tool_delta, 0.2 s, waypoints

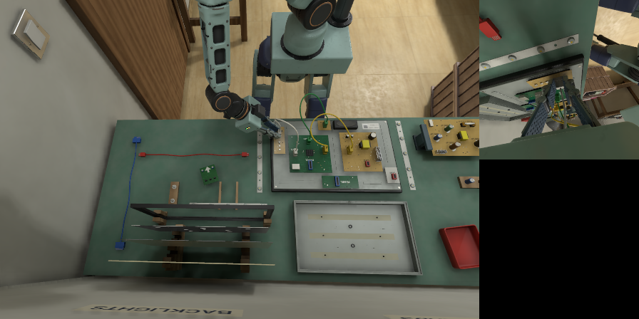R 83 819 423, 62 79 0, 2 -1 100, 19. Base. Camera 880, -5 93 36, 100 5 0

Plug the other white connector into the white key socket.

R500499498500500500491 B500500500
